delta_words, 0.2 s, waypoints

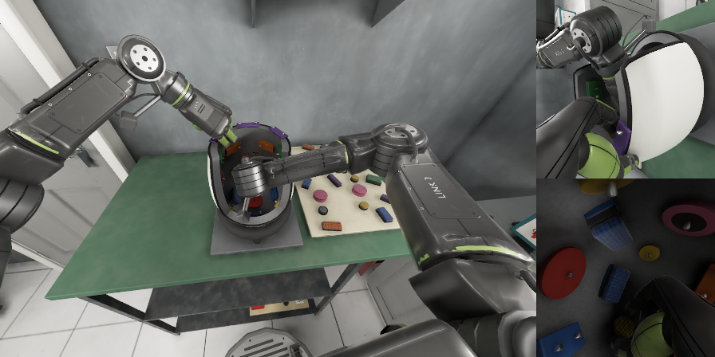R -5 385 448, 59 53 61, -77 16 61, 13, tips 15 27 124, 15 65 125, 7 45 63, -10 43 57, -22 42 51. L -126 252 432, 7 78 62, -85 -28 44, 15, tips 14 -32 124, 23 -61 125, 5 -61 125, -10 -43 56, -22 -42 51. Base. Camera 510, 0 68 73, 100 0 0

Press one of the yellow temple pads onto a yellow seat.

R right 3 down 1 away 1 close 13t503528491i505473489m500500500r500500500l500501500 L right 3 down 2 near 1 tipnear 1 tipleft 1 close 14t509448465i496527487m500524486r500501500l500500500 B500500501
